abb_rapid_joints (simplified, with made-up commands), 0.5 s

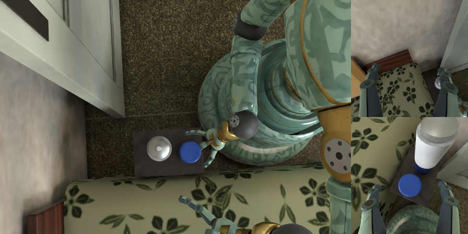R joints 22 3 -72 103 -25 -78 146, 311 120 547, 63 21 -75, 31 -95 0, 83, tips 0 -50 96, 0 49 97. L joints 38 72 14 143 72 -81 108, 394 235 927, 84 -20 -50, -38 -87 -30, 83, tips 0 50 96, 0 -49 97. Torso joints 153. Camera 380 110 1478, -3 -9 -100, -98 19 1
T_ROB_R: MoveAbsJ [22.2,3.0,-72.3,102.7,-24.9,-78.2,146.0], v10, fine, tool0;
T_ROB_R: g_MoveTo 83.2;
T_ROB_R: Set_thumb [0.0,-49.5,96.4];
T_ROB_R: Set_index [0.0,49.0,96.9];
T_ROB_L: MoveAbsJ [38.2,72.0,14.0,142.7,71.7,-81.0,107.5], v10, fine, tool0;
T_ROB_L: g_MoveTo 83.2;
T_ROB_L: Set_thumb [0.0,49.7,96.4];
T_ROB_L: Set_index [0.0,-49.4,96.7];
Set_torso [153.5];

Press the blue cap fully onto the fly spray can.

T_ROB_R: MoveAbsJ [22.1,1.3,-71.3,89.5,-26.1,-67.3,150.1], v150, fine, tool0;
